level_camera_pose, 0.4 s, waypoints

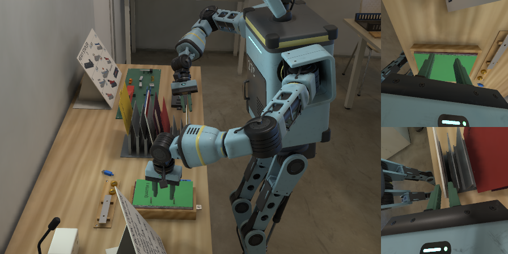R 24 995 1845, 16 75 -64, -98 20 -1, 17. L -51 1010 1272, 0 99 15, -98 -3 19, 45. Base. Camera 1916, 2 51 86, 100 -4 0
R506749711516575436402520499017 L487752568500599515402497519045 B500500500

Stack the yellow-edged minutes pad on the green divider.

R506748711516575436402520499000 L487753568
